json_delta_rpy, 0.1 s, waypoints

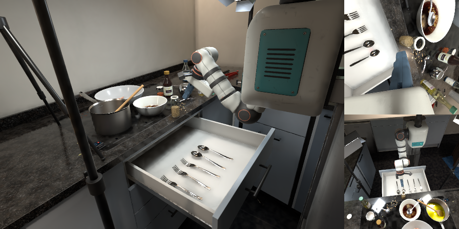R 465 -198 296, 49 8 -87, 87 -3 49, 0. Camera -32 482 598, 59 -68 -42, -77 -63 -7

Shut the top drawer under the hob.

{"arm": {"position": {"x": -64.4, "y": -30.2, "z": -42.2}, "rotation": {"roll": -1.2, "pitch": 2.3, "yaw": -0.3}}}
